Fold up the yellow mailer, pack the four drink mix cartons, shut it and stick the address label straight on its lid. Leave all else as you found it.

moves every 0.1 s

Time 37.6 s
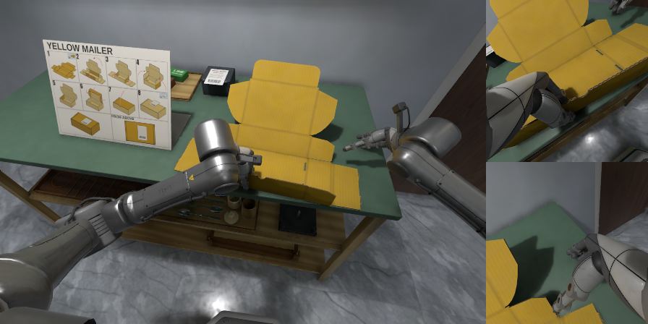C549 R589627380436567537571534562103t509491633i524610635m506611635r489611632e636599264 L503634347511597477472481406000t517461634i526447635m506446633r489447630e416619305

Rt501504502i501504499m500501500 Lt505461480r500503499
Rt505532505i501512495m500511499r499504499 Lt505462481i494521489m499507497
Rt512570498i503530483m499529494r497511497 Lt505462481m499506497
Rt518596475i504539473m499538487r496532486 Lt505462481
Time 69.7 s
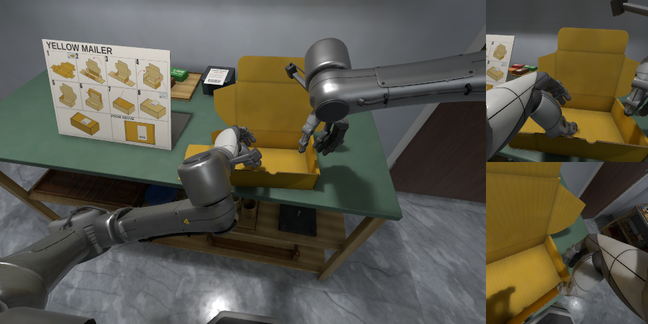C549 R543606355473595484582532548043t514521634i525580635m507580635r488581631e614532312 L507608355558574534532518407048t513482634i525417635m507417635r489416631e411621301

R475500490504464503500 L474497525488496491500e481493498
R477503489506464503500 L473498522486497491500e480491498
R482506487508465503500 L472498521486497491500e480490498
R487509485509465504500 L472499520486497492500
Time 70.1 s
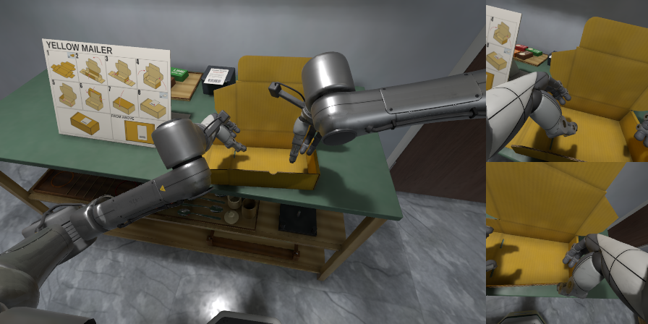C549 R534607350480596479544528585043t514521634i525580635m507580635r488581631e617536310 L496607365567571522537494407048t513482634i525417635m507417635r489416631e403617300

R493513482511466505500 L474500515487498493500
R498516480513470505500 L476501510488499494500
R500521485509482504500 L477501507488499495500
R500525494503494502500 L479501506488499496500
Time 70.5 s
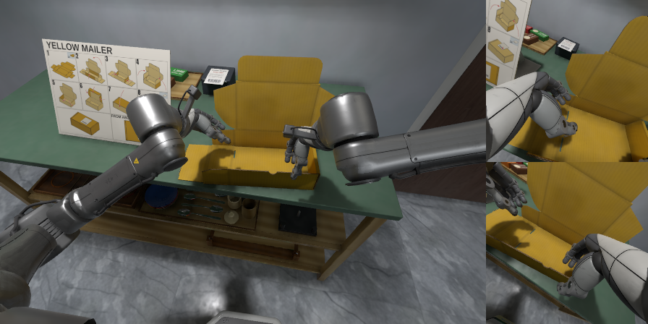C549 R532614344483598486504515599043t514521634i525580635m507580635r488581631e625545304 L485608370573567510537472411048t513482634i525417635m507417635r489416631e395613299

R500527500 L486501504
R500525500e499518500 L495500501498500499500
R501516499e499511500
Re500502500
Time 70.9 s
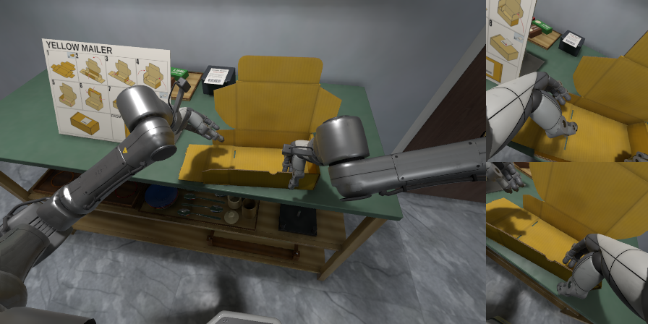C549 R532623344483597486503515599043t514521634i525580635m507580635r488581631e625553303 L482608371575566505537465414048t513482634i525417635m507417635r489416631e393612298

L500499499
hold
hold
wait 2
L501498499
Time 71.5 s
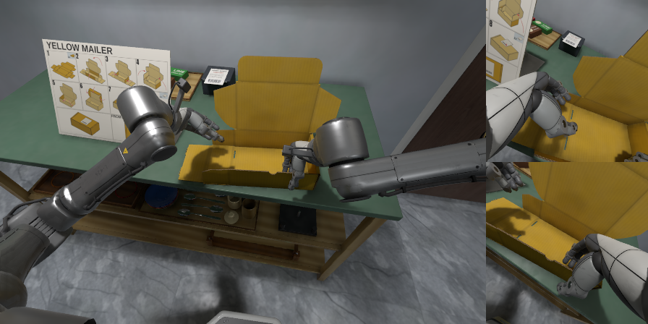C549 R532624344482597486504515599043t514521634i525580635m507580635r488581631e625552304 L482608371575566506537466414048t513482634i525417635m507417635r489416631e393612298

R501499500
hold
R500499499
hold
R501503500500499500500t501503500i500497500m500496500r500497500
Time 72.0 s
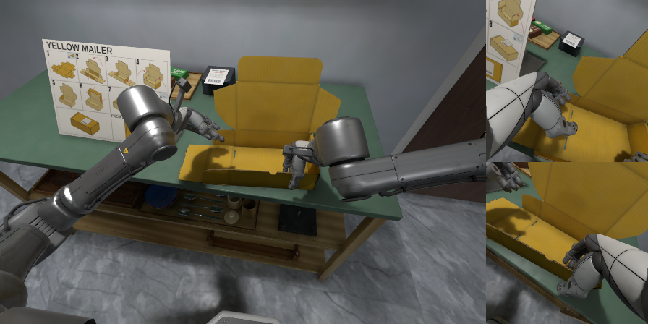C549 R533624344482597486504515599043t514521634i525580635m507580635r488581631e625552303 L482608371575566506537466414048t513482634i525417635m507417635r489416631e393612298

R505509503500498500500t501505500i500495500m500495500r500495500
R506514504500498500500i500495500m500495500
R503514502t501504500i500495500m500495500r500496500
R500513500t501504500i500495500m500495500r500496500
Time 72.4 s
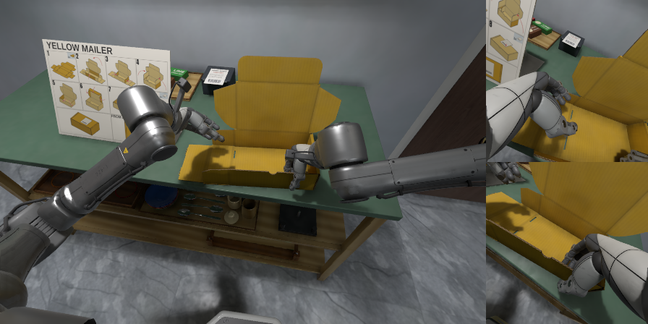C549 R534629346483597485501515599032t515526634i525575635m507575635r488576631e626556302 L482608371575566506537466414048t513482634i525417635m507417635r489416631e393612298

R500511499t501504500i500495500m500495500r500496500
R500508499t501504500i500495500m500495500r500496500
R500507499t501504500i500495500m500495500r500496500
R500505499t501504500i500495500m500495500r500496500
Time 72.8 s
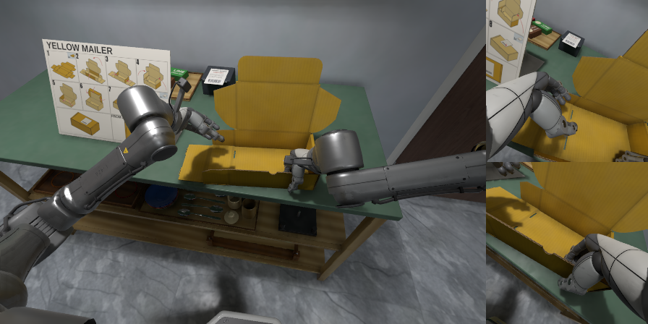C549 R534633346483597485501515599021t515531634i525568635m507568635r489571631e626559302 L482608371575566506537466414048t513482634i525417635m507417635r489416631e393612298

R500504499499500500500t501504500i500495500m500495500r500496500
R500504498t501504500i500495500m500496501r500496500
R500505498t501504500i500495500m500496501r500496501
Rt501504500i500495500m500497501r500496501
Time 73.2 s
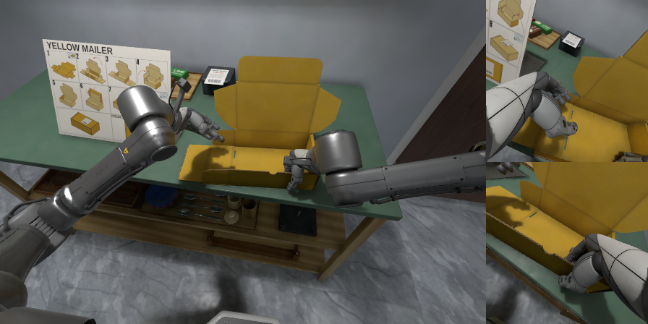C549 R534634347483597485501515599010t516535634i525562636m506561634r489565631e626559303 L482608371575566506537466414048t513482634i525417635m507417635r489416631e394612298

R500504497498500501500t500499500i500494500m500497501r500497501
Ri500494500m500496501r500496500
Rt500499500m500496501r500496500
R503504496498501500500t502516496i498493497m500499499r500494501
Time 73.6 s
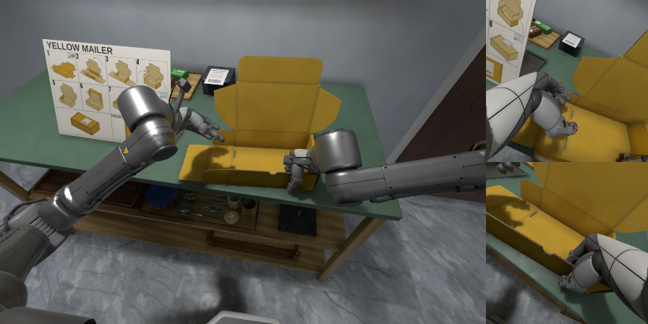C549 R534634346483597484501516599004t516535634i525556636m506554634r489560630e626559303 L482608371575566506537466414048t513482634i525417635m507417635r489416631e394612298

R508503495t504531488i497486492m500496497
R515502493499503501500t505540481i496481489m499493495r500495501
R521502492500504501500t504536482m499491495
R526502491500505501500t504535482r500496498e518495482 L504500504
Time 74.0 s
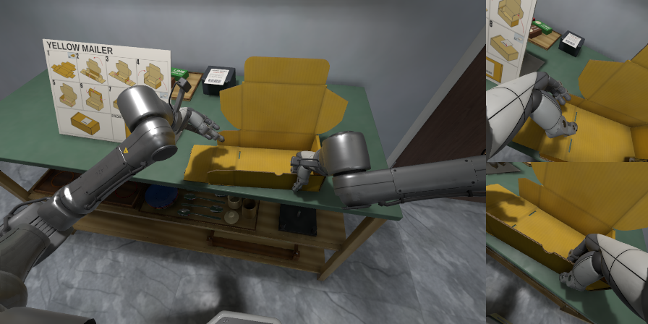C549 R539634345483597484504517598000t517541634i524554634m506554633r489553631e630559299 L482608371575566506537466414048t513482634i525417635m507417635r489416631e394612298

R529502489499505501500t504535482i496480489r500496498 L508503513
R530502489499505501500t504534482 L513505522
R531502489499506500500t503534483i496480490r500497499 L517506530
R529502490500505500500t503534483 L518507534e521494522
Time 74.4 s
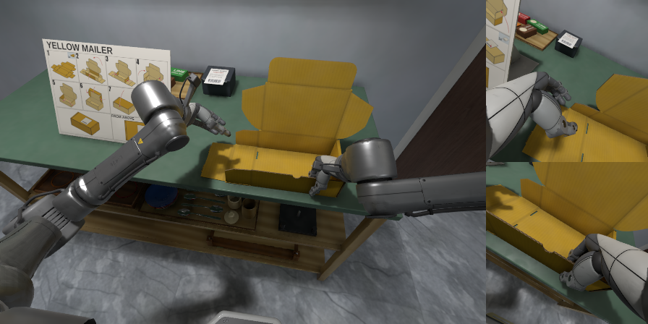C549 R551634341481597485511517598000t517541633i524554634m506554633r489553630e638556290 L487610380575566505536465414048t513482634i525417635m507417635r489416631e399612304

R525502491500505500500t503534483 L519508535e522493522
R519503492499504500500t503535483 L518508533
R513504494t503535483 L516507532
R509504496499502500500t503535483 L512506527
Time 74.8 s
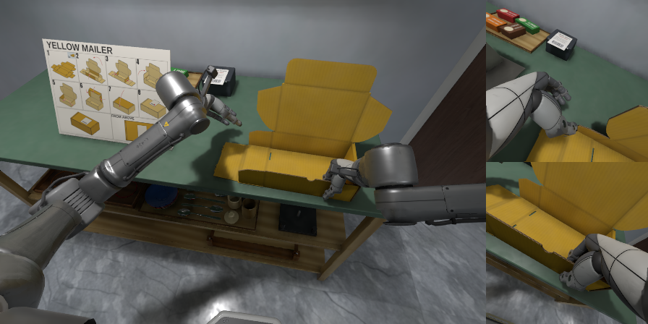C549 R559634338480597486515517597000t517541634i525554635m506554633r489553630e642554283 L494613393575566505536465413048t513482634i525417635m507417635r489416631e408609312

R505505497t503535483 L509505520
Rt503535482 L506503512
R502505498t503535482i495481490m500492496 L503500505
Rt503535482
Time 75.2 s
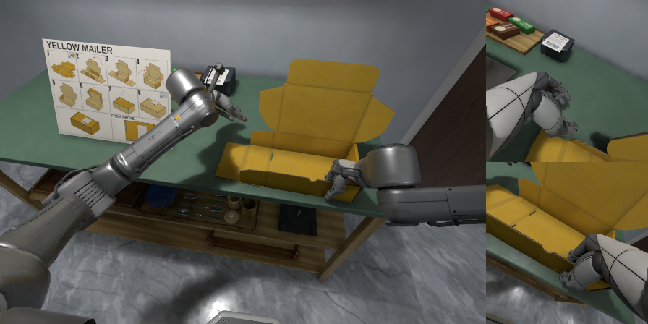C549 R560634338480597486516517597000t517541634i525554635m506554633r489553630e643554282 L498615401575566505536466413048t513482634i525417635m507417635r489416631e413608315

Rt503535482
Rt502535482r500497498
Rt502535482 L500500500t500497500i500496501m500499500
Rt502535482 Lt504477500i501482500m500487502r500495501
R502505498t502535482 Lt509448492i502456490m500463501r499481501
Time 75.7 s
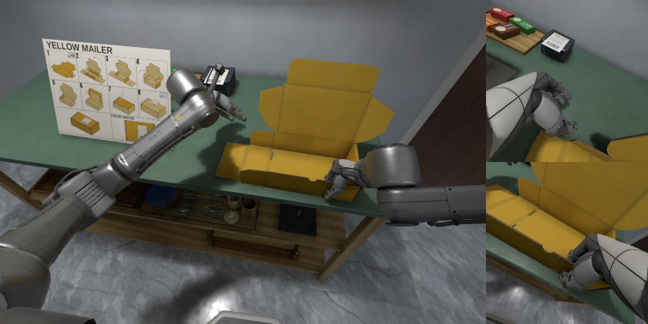C549 R560634338480597486516517597000t517541634i525554635m506554633r489553630e643554282 L498616401575566506537466414047t514476634i525411636m507414636r489415632e413608315

Rt502535482 Lt514429476i503441476m499439490r495448490
Rt502535482 Lt513436467i502454475m498441480r494444482
Rt502535482 Lt508463475i501476483m498458476r494458480
Rt502535482 Lt503487489i501491491m499480484
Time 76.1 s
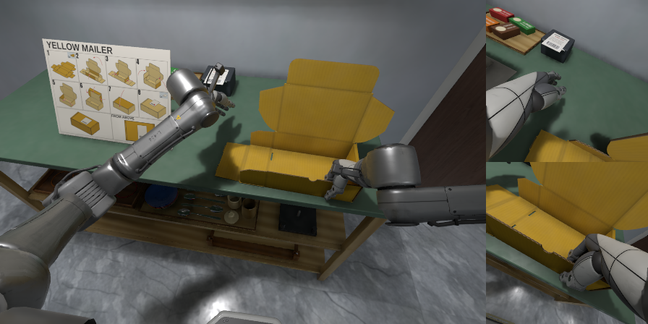C549 R560634338480597486516517597000t517541634i525554635m506554633r489553630e643554282 L498616401575566506537466414037t529401607i528351611m505344620r483356617e413608315

Rt502535482 Lt500499499i499500501m500493494
Rt502535482 Lt499507502i493524519m499522515r500508506
Rt502535482 Lt497522498i489560530m499575520r502550518
Rt502535482 Lt494541487i492585522m501607485r506594496
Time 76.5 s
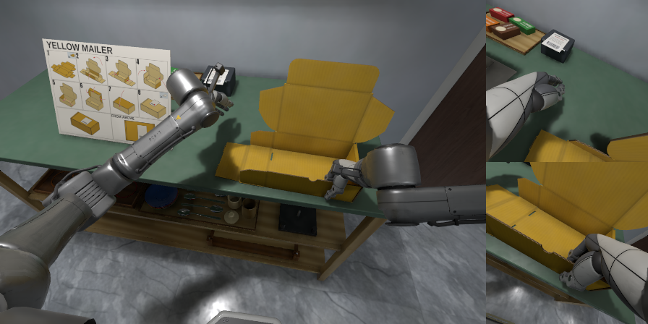C549 R560634338480597486516517597000t517541634i525554635m506554633r489553630e643554282 L498616401575566506537466414017t529405605i521374629m504368632r482367623e413608315

Rt501535482 Lt494546482i498572506m503585454r507591455
Rt501535482 Lt497529485i501540498m503539453r505552447
Rt501535482 Lt499512491i501516497
Rt501535482 Lt499506497i500505499m500501491r501501491
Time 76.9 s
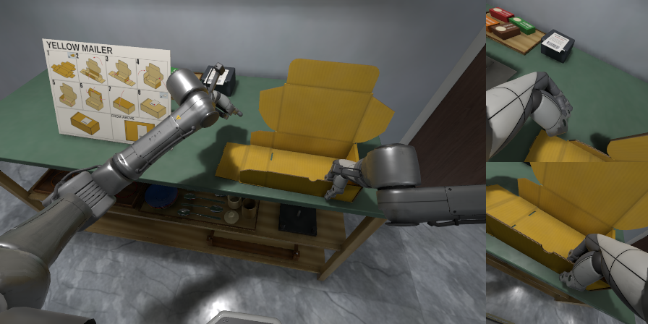C549 R560634338480597486516517597000t517541634i525554635m506554633r489553630e643554282 L498615401575566506537466414000t523448589i518443636m507453585r489457578e413608315

Rt501535482 Li500505499m500500495r500500494
Rt501535482 L505507497r500499495
Rt501535482 L514520494
Rt501535482 L522526493
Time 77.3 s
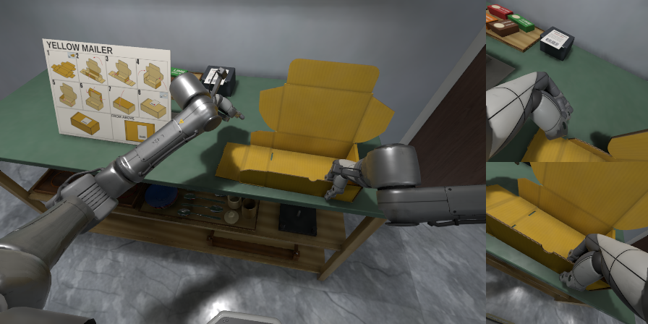C549 R560634338480597486516517597000t517541634i525554635m506554633r488553630e643554282 L500620400575566506537466414000t523452587i518448635m507453581r489456572e415610314

Rt501535482 L525523492
Rt501535482 L524516490
Rt501535482 L521508487e512506498
Rt501535483m499493497 L515502484501500501500
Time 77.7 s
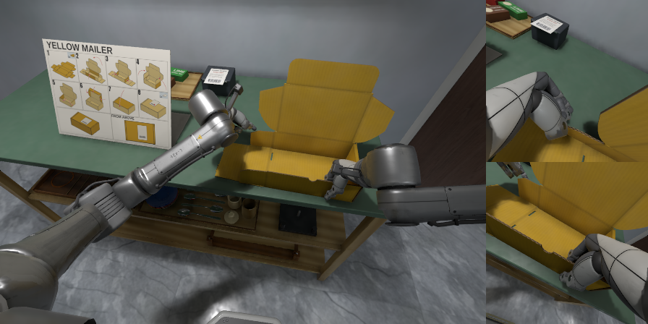C549 R560634338480597486516517597000t517541634i525554635m506554633r488553630e643554282 L510627396575566506537466414000t523452587i518448635m507453581r489456572e421615312

Rt501535483 L509499480503501502500
Rt500535482 L504498478506502502500
Rt500535482 L499498476509504503500
Rt500535482 L499498475511506504500
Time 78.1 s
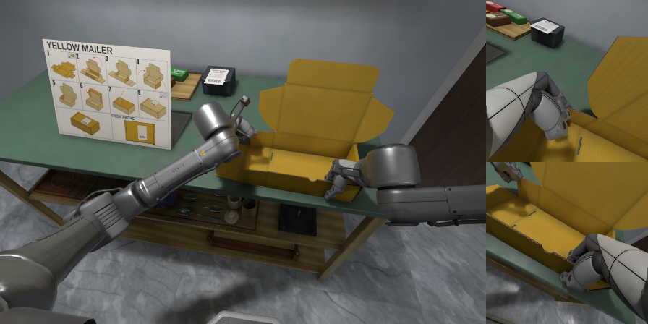C549 R560634338480597486516517597000t517541634i525554635m506554633r488553630e643554282 L512627387573568509535475410000t523452587i518448635m507453581r489456572e419619308

Rt500535482 L502497474512506505500i500501500
Rt500535482 L506496476513507507500i500502499e492504492
Rt500535482i495482490 L511497477513508509500e496501497
Rt500535482 L517496480513508509500e502500501
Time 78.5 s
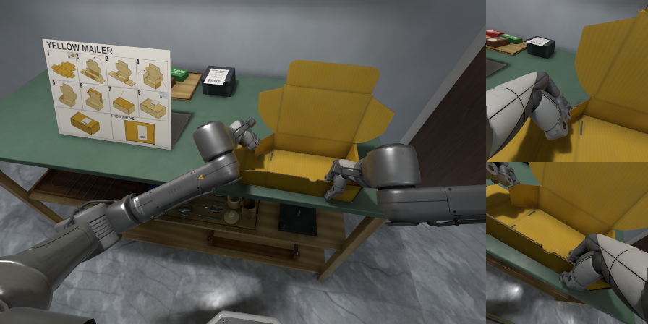C549 R560634338480597486516517597000t517540634i525554634m505554633r488553630e643554283 L514626378566573516528496404000t522452587i519449634m507453581r489456572e416621304

Rt500535483 L522496484513508510500i500499500
Rt500535483i495482491 L524496488514508511500i500501500
Rt500535483 L525497493515508511500
Rt499535483 L526497498516508511500i500499500
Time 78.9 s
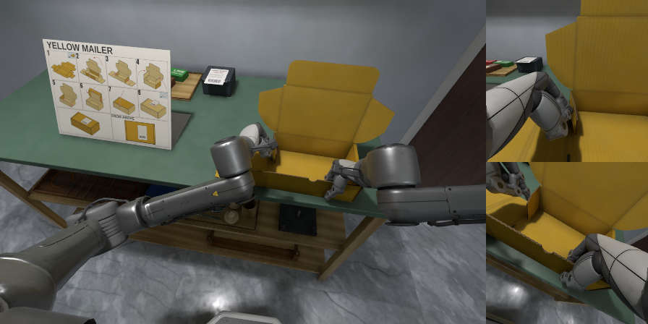C549 R560634338480597486516517597000t517540634i525554634m505554633r488553630e643554283 L522625373557579524517517403000t522453587i519450634m507453581r489456572e421620306

Rt499535482 L526497502517508511500i500499500
Rt499535482 L519499503514506509500e510494510
Rt499535483 L509500502i499497501e504495506
Rt499535483 Li499496502
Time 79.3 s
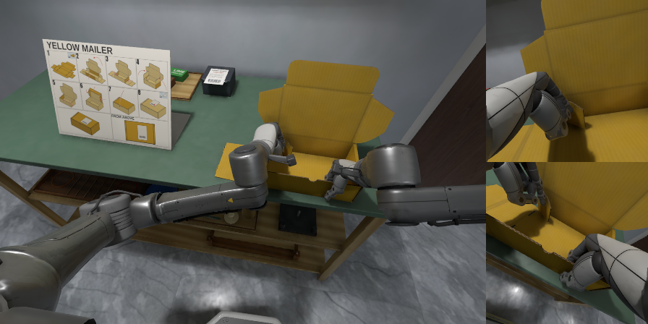C549 R560634338480597486516517597000t517540634i525554635m505554633r488553630e642554283 L531624374548580536504539408000t522452587i519450634m507453581r489456572e425618310

Rt499535483
Rt499535483r501496498 Li500499500
Rt499535482
Rt499535482r500496498
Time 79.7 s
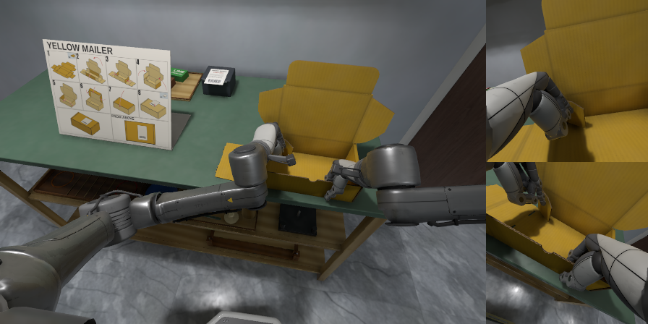C549 R560634338480597486516517597000t517540634i525554635m505554633r489553630e643554283 L531624374549580536504539408000t522452587i519450634m507453581r489456572e425618310

Rt498535482 L500499500
Rt498535482
Rt498535482
Rt498535482
Rt498535482
Rt498535482 L497500500499499499500i499496501
Rt498535482 L485501498490496493500
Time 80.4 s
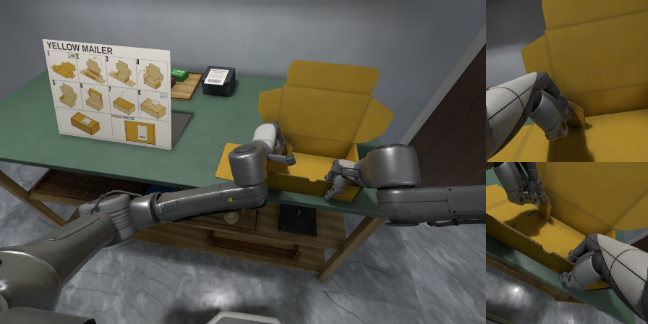C549 R560634338480597486516517597000t517540633i525553635m505554633r489553630e643554283 L530624375549580535504538408000t522453587i519451634m507453581r489456572e425619310

Rt498535482 L472501497481492487500i499495502
Rt498535482 L461496498478490485500e476503488
Rt498535482 L457490498481491487500e471498490
Rt498535482 L457486487491495494500i500499500e466498487
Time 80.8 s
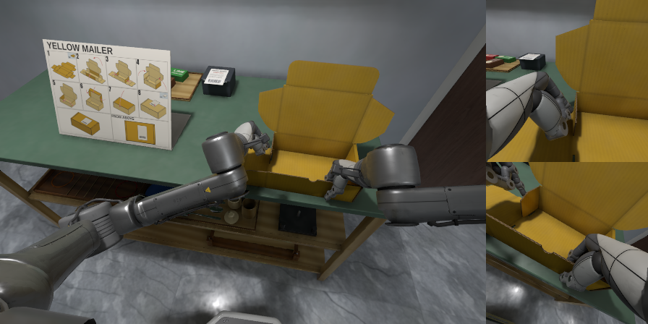C549 R560634338480597486516517597000t517540633i525553635m505554633r489553630e643554282 L516622373561576520521508403000t522452587i518447635m507453581r489456572e415620304

Rt497535482 L458485473501499501500i500501500e462498482
Rt497535482m500494497 L461486462509503506500e460498477
Rt497535482 L466489456512505509500e461497473
Rt497535482 L475498454511504509500e470501470
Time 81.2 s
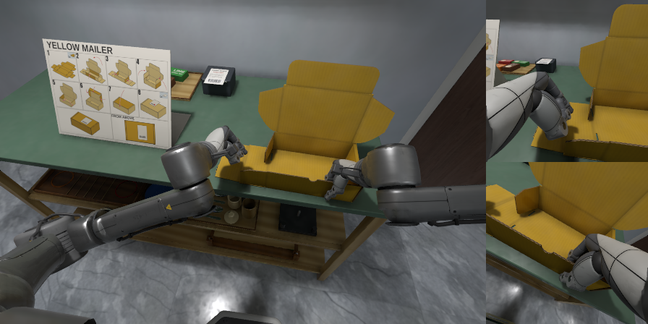C549 R560634338480597486516517597000t517540633i525553635m506554633r489553630e643554282 L499617359558578525518518403000t522452587i519449634m507453581r489456572e399619294

Rt497535482 L485508456508503506500e480507469
Rt497535482 L498517463e493513472
Rt497535483 L509520472501501502500
Rt497535482 L518517487500501501500
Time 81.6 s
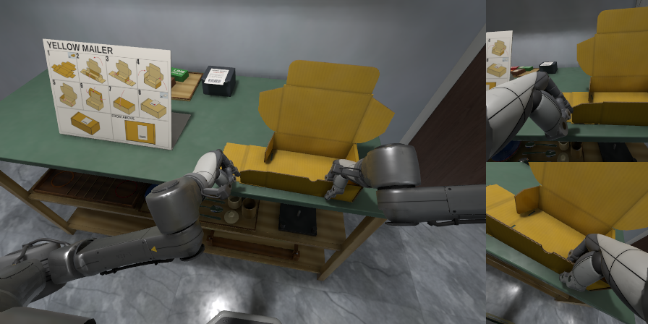C549 R560634338480597486516517597000t517540633i525553635m506554633r489553630e643554283 L497622344554579530515526405000t522452587i519448634m507453581r489456572e395624283

Rt497535482i495482490 L522512502
Rt496535482 L517507514499500500500
Rt496535483 L510504520498499500500
Rt496535483m500494498 L508501522496498499500e511495518
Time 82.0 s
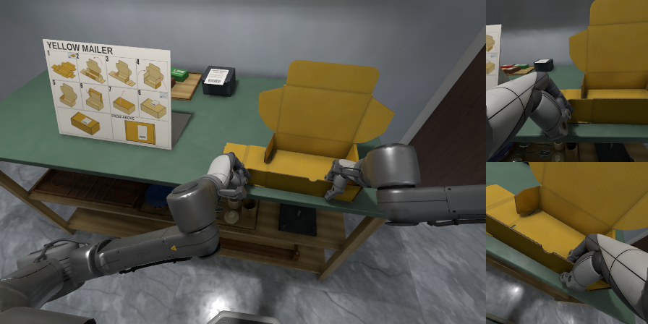C549 R560634338480597486516517597000t517540633i525553634m506554633r489553630e643554283 L504626348554579529515525404000t522452587i519449634m507453581r489456572e402627286

Rt496535483 L510499522494496499500e516495521
Rt496535483 L514498520493496499500i500499500e523498522
Rt496535483 L518497517491496498500e527500521
Rt496535483 L521497512489496498500i500499500e530498522
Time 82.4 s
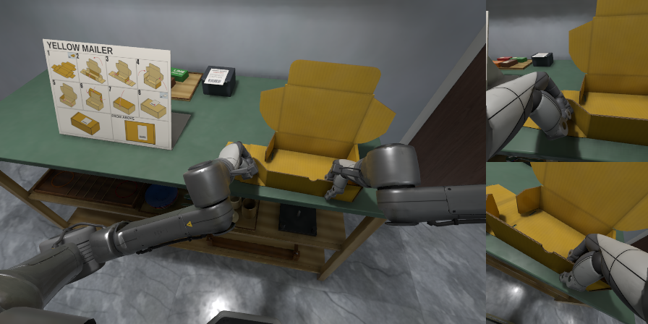C549 R560634339480597486517517597000t517540633i525554634m506554633r489553630e643554283 L508626356554581524520515403000t522452587i519451633m507453581r489456572e411626294

Rt496535483 L523496508487497498500i500499501
Rt496535483 L524496503485499498500i499498501
Rt496535483 L524496498483500499500
Rt495535483 L522496493483500500500
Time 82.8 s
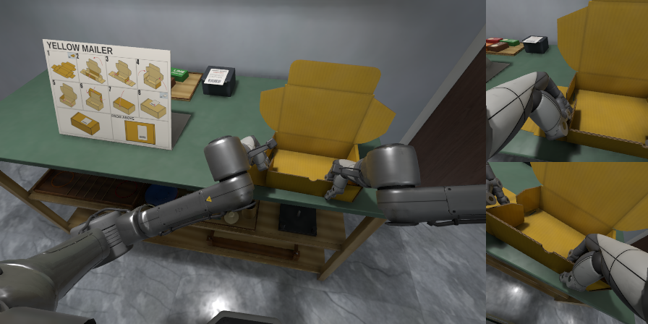C549 R560634338480597486517517597000t517540633i525554634m506554633r489553630e643554283 L518625358556582508523494403000t522452587i519449634m507453581r489456572e424624302

Rt495535483 L520497490483500500500
Rt495535483m500495498 L517497486484501500500
Rt495535483 L514496484486501501500
Rt495535483 L508497489491501501500e512496506
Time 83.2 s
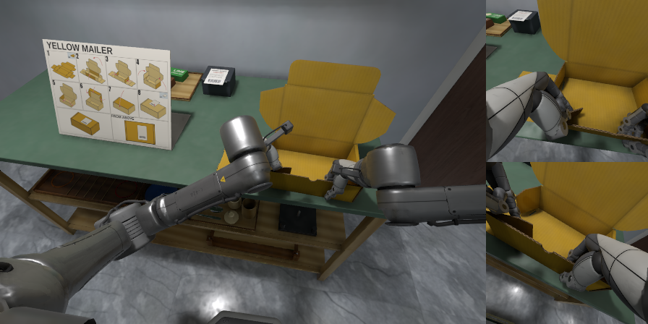C549 R560634338480597486517517597000t517540633i525554634m506554633r489553630e642554282 L527624351556582486522469408000t522452587i518447635m507453581r489456572e435623306

Rt495535483r500496498 L503499495
Rt495535482 Li500502499
Rt495535482
Rt495535482r501495498 Li500502499
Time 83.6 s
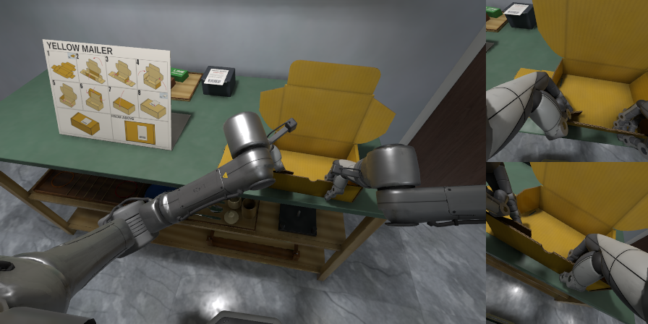C549 R560635338480597486517517597000t517540633i525554634m506554633r488553630e642554282 L528624350556581483522466409000t522452587i518448634m507453581r489456572e436623307

Rt495535482 L495500505505500500500i500501500
Rt494535482 L487501515515499500500i500503499
Rt494535482r500496498 L476498519521499499500i500502499
Rt494535482 L465492516522500500500
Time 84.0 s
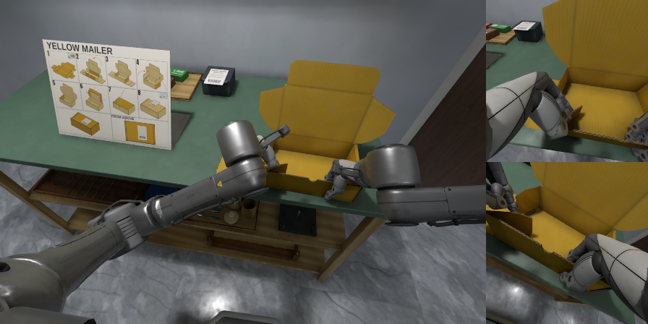C549 R560635338480597486516517597000t517540633i525554634m506553633r489553630e642554282 L522624356556583498522482404000t522452587i519450634m507453581r489456572e429623305

R500504498t494535482 L456485511519500500500i500499501e452497488
R501502498t494535482 L452481507515500500500i500501500e451493488
R501499498500500501500t494535482 L457480516514499495500i500501500e456495484
R502496498500500504500t494534483 L468481535517498487500i500499500e466501478
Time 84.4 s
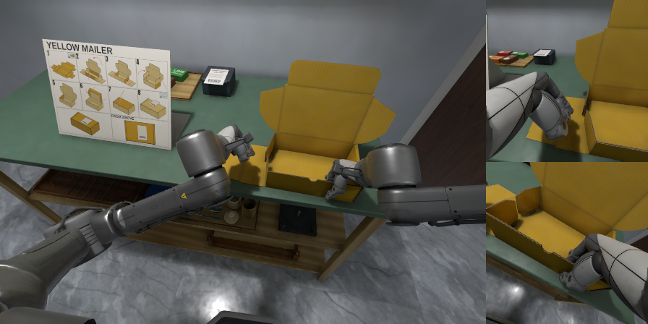C549 R560634338480597486516517597000t517540633i525554634m506554633r489553630e643554282 L504617362557580518523506403000t522452587i519450634m507453581r489456572e409621299

R502491499500500507500t494534483 L468486543517499484500e468502473
R502487500500500510500t493531485i496483492m500496498 L456492537516503488500e459496470
R502485500499500512500t494534483i495482491m500495498 L446504524512506492500i500501500e451490466
R503483500499499514500t493531485i496483491m500496498 L442518511506508494500e449485463
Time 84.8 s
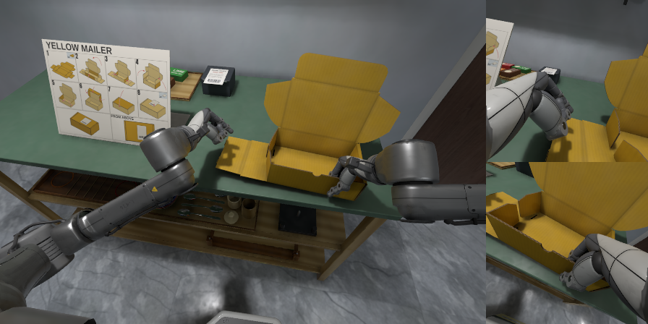C549 R561630338467593485514520597000t517541633i523554635m506554633r489552629e646550275 L488613378570564530521522405000t522452587i519448634m507453581r489456572e392619288

R503484500500499514500t494534483i497480490m500495498 L449528502501507494500i500501500e458485465
R503487500500500511500t493534483 L462531498499506494500i500499500
R502491500500500508500t492531485i495482491m500497499r500498499 L477524497498504495500
Rt491524489i497486493m500499500 L490511499
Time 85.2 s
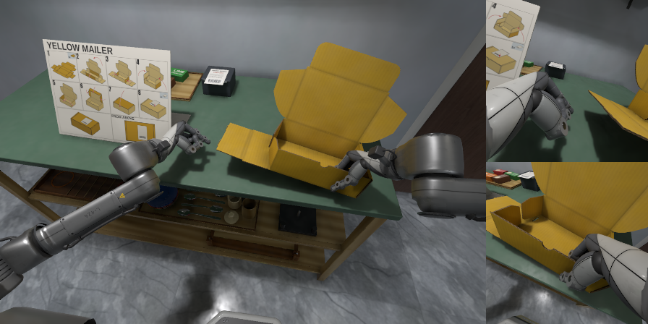C549 R561624339453587485509522597000t517541633i524555635m507554633r489552629e650546269 L472625378578559523513520403000t522453587i519451634m507453581r489456572e378613276

Rt491524490r500499499
Rt491526489i496485493 L500500499i500498501
R500499499t492529486i495483491m500498499r500498499
Rt493531485i497481491m499497499 L500499499t500499502i499495501
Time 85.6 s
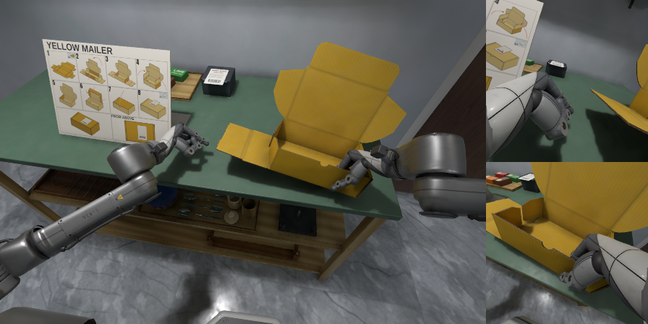C549 R561624338452586485509522597000t517541633i520555635m507554633r489552629e650546269 L471626378578558523514520403000t522453587i519450634m507453581r489456572e378614275

Rt493531485m499496499r500499499 Lt498501518i499481505m499499512r500501505
Rt493531485 Lt493518540i498462504m498490533r499499526
Rt492531485m500495498 Lt488548544i502450502m499460550r498471553
Rt492531485 Lt489552527i505460498m500444540r498441553
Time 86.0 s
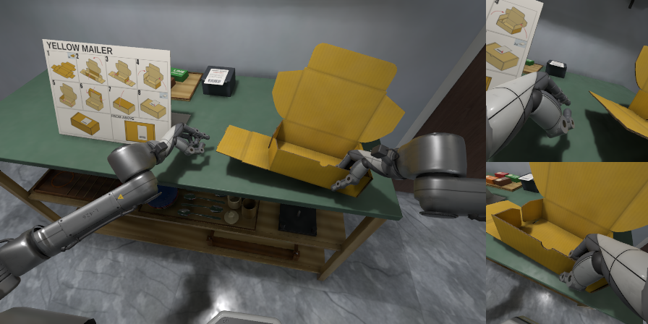C549 R561624339452587485509522597000t517541633i524554635m506554633r489552628e650546269 L471625378578558523514520403024t516470627i518417639m505442616r488454602e378614276

Rt492531485 Lt493539506i506473496m502453519r500441531
Rt492531485m500496499r500499500 Lt497517498i505485497m502474503r501463506
Rt492531485 Lm501486500r501481498
Rt492531485
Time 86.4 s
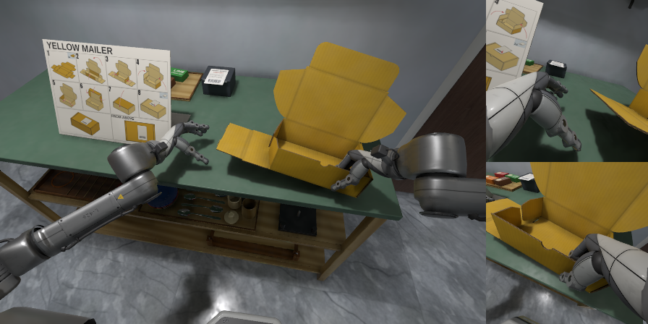C549 R561624339452587485509522597000t517541633i524554635m507553633r489553629e650546269 L471625378578558523514520403102t509509633i525389635m507392635r488393632e378614276

Rt492533484i496481490 Lt500499500i500499500m500501500r500497499
Rt493535482i496480489m499495498 L505499499496500500500t501495500i500504500m500507500r500506500
Rt493535482 L512499498490500501500t501492501i500508501m500510500r500510500
Rt493535482i495481490 L521499495489500502500t502490500i500510500m500511500r500511500
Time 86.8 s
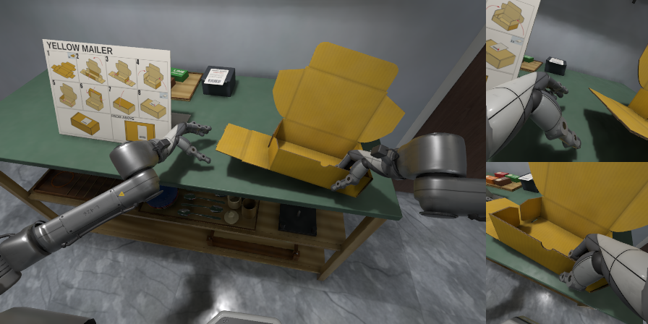C549 R561624339452587485509522597000t517540633i525554635m507553633r489553629e650546269 L473625378578559520514516402096t509506634i525393636m507394635r488393631e378612279

Rt493535482 L528500491t502490500m500511500r500511500
R500501499500500499500t493535482 L531498492491498500500t502490500m500511500r500511500
R499504499500500497500t493535482 L530496497482496498500t502490500i500503499m500511500r500511500
R497509499500500494500t493535482 L529492502475493498500t501495500i500506500m500505500r500505500e520486545
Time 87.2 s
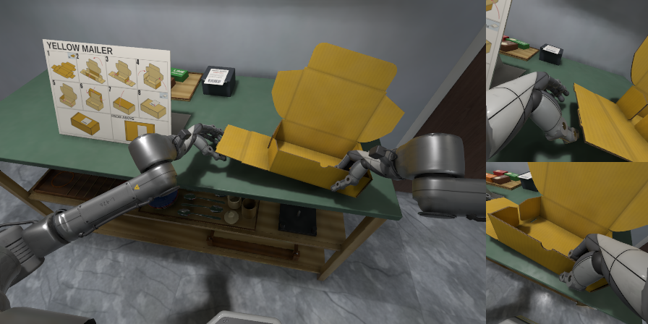C549 R561625339454588485510522597000t517540633i525554635m506553633r489553629e649547270 L486625375578562511517496402070t512492634i525401636m507409635r488409631e385613288

R497513499500500490500t493535482 L529488503472490501500t501496500i500509500m500504500r500504500
R496516498501500488500t493535482 L529484501471488505500t501496500i500510500
R496518498501500486500t493535482m500493496e488511524 L528483497472487507500t500495500i500500499m500502500
R496516497500500487500t493535482e486510525 L528482494474486509500t501482499i500505500m500505499
